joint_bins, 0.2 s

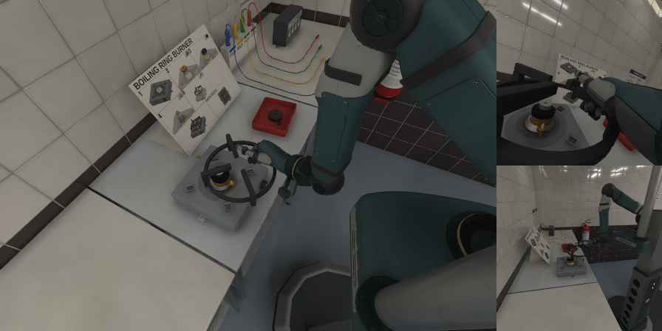R joints -62 52 135 -78 27, 271 450 133, 3 64 -77, 70 53 47, 0, tips 64 96 80, 22 39 69, 5 42 61. Torso joints 776. Base. Camera -131 349 705, 56 15 -81, 22 -98 -3

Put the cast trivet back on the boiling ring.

128 129 127 127 126 0 128 128 128 128 128 128 128 128 128 128 93 129 111
